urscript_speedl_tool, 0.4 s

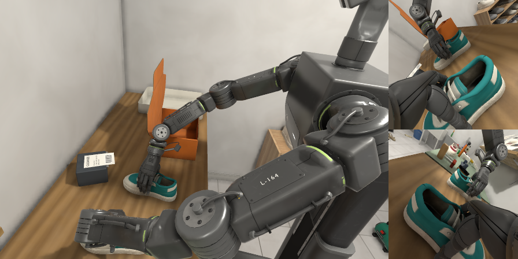R -92 659 644, 1 100 0, -29 0 -96, 81, tips 13 -10 103, 18 89 104, 3 90 105, -10 90 102, -24 88 86. L -162 656 420, 0 100 1, -4 1 -100, 81, tips 13 10 103, 18 -89 104, 3 -90 105, -11 -90 102, -24 -88 86. Base. Camera 704, 6 52 85, 99 -11 0

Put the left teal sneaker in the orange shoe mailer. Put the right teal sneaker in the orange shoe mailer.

speedl(in_tool([0.000, 0.000, 0.000, 0.00, 0.00, 0.00]), a=5) # right
rq_move(0) # right
set_thumb([0.000, 0.009, 0.002]) # right
set_index([0.000, -0.009, 0.002]) # right
set_middle([0.000, -0.010, 0.000]) # right
set_ring([0.000, -0.010, 0.000]) # right
set_little([0.000, -0.006, 0.004]) # right
speedl(in_tool([0.000, 0.000, 0.002, 0.00, 0.00, 0.00]), a=5) # left
rq_move(0) # left
set_thumb([0.000, -0.007, 0.002]) # left
set_index([0.000, 0.009, 0.002]) # left
set_middle([0.000, 0.010, 0.000]) # left
set_ring([0.000, 0.010, 0.000]) # left
set_little([0.000, 0.006, 0.004]) # left
set_base([0.000, 0.000, 0.000])
